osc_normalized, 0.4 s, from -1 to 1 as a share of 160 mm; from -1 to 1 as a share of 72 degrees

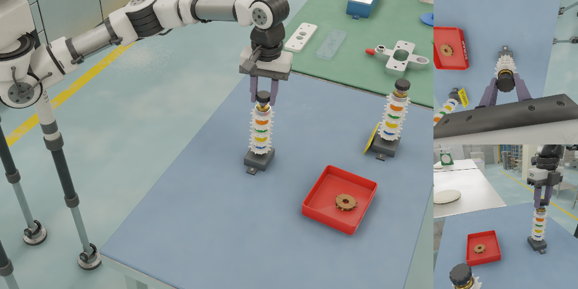R 811 215 202, 0 0 -100, -98 -20 0, 34. Camera 1188 -713 936, -36 66 -66, 88 47 0

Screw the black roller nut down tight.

[0.000, 0.001, 0.000, 0.000, -0.006, -0.644, 1.00]
